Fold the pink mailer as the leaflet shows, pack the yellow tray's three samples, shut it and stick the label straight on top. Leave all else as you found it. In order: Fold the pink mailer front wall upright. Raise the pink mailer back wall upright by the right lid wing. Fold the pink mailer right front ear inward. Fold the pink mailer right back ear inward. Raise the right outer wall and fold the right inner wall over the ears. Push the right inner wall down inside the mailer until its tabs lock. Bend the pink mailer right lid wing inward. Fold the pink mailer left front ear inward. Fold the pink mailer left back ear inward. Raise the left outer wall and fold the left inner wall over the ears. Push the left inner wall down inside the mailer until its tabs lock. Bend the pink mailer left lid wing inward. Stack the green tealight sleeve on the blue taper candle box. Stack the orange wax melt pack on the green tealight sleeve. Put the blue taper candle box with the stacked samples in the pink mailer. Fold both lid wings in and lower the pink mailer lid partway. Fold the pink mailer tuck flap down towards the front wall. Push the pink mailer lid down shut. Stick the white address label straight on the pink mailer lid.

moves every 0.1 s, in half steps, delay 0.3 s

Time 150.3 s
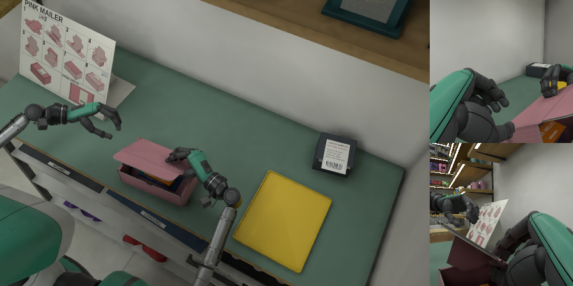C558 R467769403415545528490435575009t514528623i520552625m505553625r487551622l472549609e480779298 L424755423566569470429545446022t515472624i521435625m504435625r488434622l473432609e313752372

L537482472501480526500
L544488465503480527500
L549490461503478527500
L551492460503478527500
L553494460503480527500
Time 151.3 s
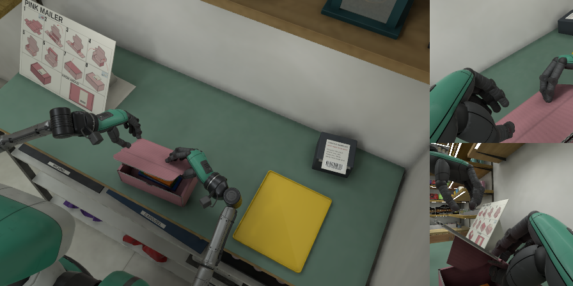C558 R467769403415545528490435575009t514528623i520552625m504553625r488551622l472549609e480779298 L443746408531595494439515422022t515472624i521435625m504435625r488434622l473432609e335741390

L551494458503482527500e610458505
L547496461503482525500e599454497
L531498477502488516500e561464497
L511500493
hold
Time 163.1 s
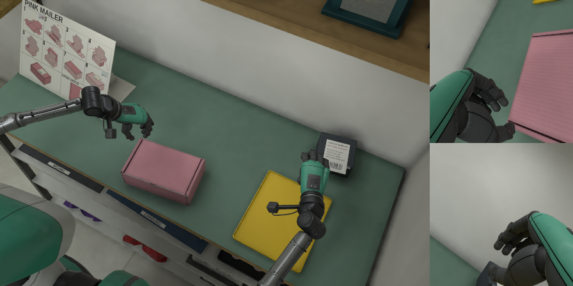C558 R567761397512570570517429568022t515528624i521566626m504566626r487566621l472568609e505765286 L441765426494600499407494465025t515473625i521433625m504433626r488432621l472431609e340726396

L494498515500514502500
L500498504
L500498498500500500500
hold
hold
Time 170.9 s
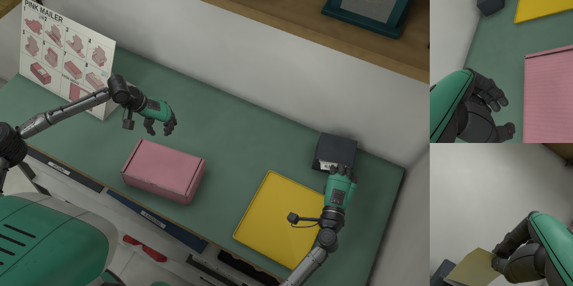C558 R586761393526550582515413548000t515540624i521550625m504553626r488548621l472549610e514774284 L458764427491600499401491485025t515473625i521433625m504434626r488432621l472431609e363725392

hold
hold
Re509494491
R500498500e525484475
Re536476464
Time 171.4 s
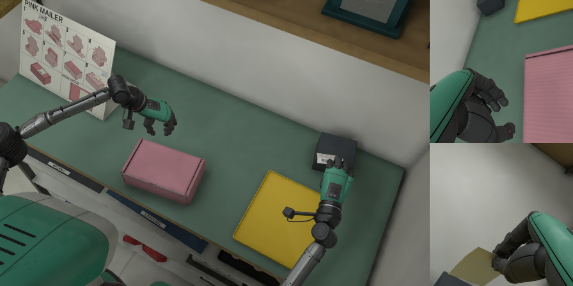C558 R583755393526550582515413548000t514540624i520550625m504553626r488548621l472549610e515773281 L458764427491600499401491485025t515473625i521433625m504434626r488432621l472431609e363725392

Re539472462
Re536470468
R492498501e530470467
R457498503500502500500e536458450
R419496505502502498500e556424430
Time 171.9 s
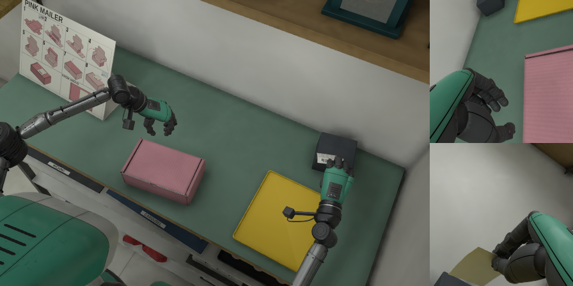C558 R583755393526550582515413548000t514540624i520550625m504553626r488548621l472549610e524767273 L458764427491600499401491485025t515473625i521433625m504434626r488432621l472431609e363725392

R399500502502502498500e564404437
R397504500e545422463
R401506503498502502500e522458484
R403502505500502502500
R401504505500504500500
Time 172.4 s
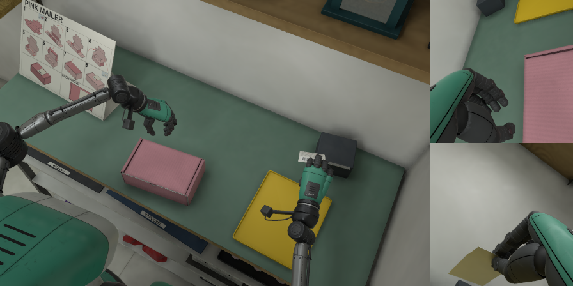C558 R564755394528549582516413547000t514540624i520550625m504553626r488548621l472549610e536749260 L458764427491600499401491485025t515473625i521433625m504434626r488432621l472431609e363725392

R401500503
R401500503500502500500
R401500505e480540518
R401502505500502500500e471550523
R401504503
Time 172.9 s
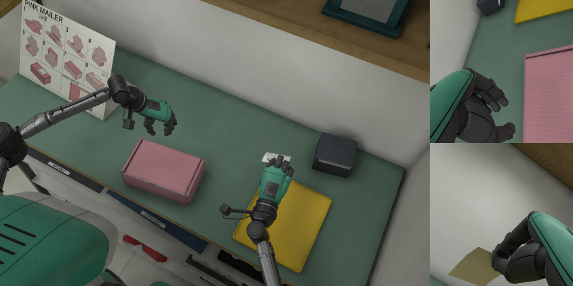C558 R538756395530550581517413547000t514540624i520550625m504553626r488548621l472548610e536749261 L458764427491600499401491485025t515473625i521433625m504434626r488432621l472431609e363725392

R401502503500502500500
R401502505500502500500
R401500505500502500500
R401502503500502500500
R401502503500502500500
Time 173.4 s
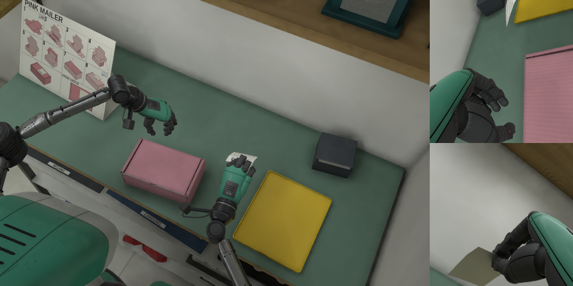C558 R512757396532550581518413546000t514540624i520550625m504553626r488548621l472548610e528762268 L458764427491600499401491485025t515473625i521433625m504434626r488432621l472431609e363725392

R401502503500502500500
R401502505500502500500
R401502505500502500500
R401502503500502500500
R401504503500502500500
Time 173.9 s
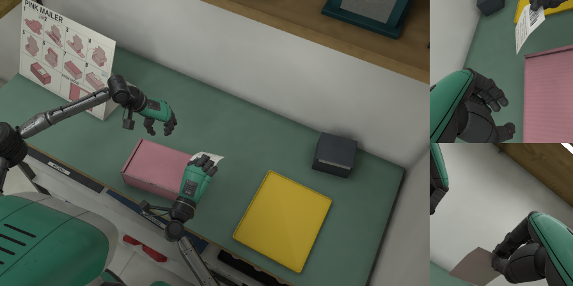C558 R485757396534550580519413546000t514540624i520550625m504553626r488548621l472548610e513774279 L458764427491600499401491485025t515473625i521433625m504434626r488432621l472431609e363725392

R401504503500502500500
R409502504500502500500
R443500502
hold
hold
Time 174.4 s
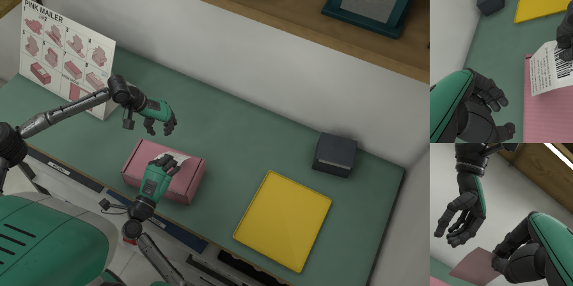C558 R460758397536550579520413545000t514540624i520550625m504553626r488548621l472548610e494782289 L458764427491600499401491485025t515473625i521433625m504434626r488432621l472431609e363725392

hold
hold
R502518502
R502536504t503511496i500496498
R504542504
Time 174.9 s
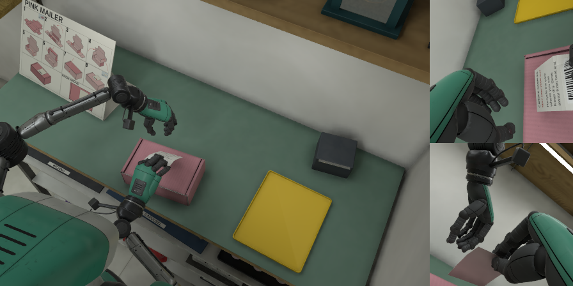C558 R458758397536550579520413545000t514540624i520550625m504553626r488548621l472548610e492782290 L458764427491600499401491485025t515473625i521433625m504434626r488432621l472431609e363725392

R502538504
R502534502
R500528500
R500518500
hold
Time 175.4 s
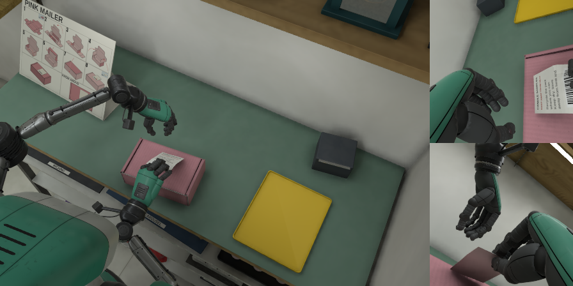C558 R458768398536550579520413545000t515540624i520550625m504553626r488548621l472548610e493782287 L458764427491600499401491485025t515473625i521433625m504434626r488432621l472431609e363725392

hold
hold
R496500504500504500500
R493502505500506500500
R492506503
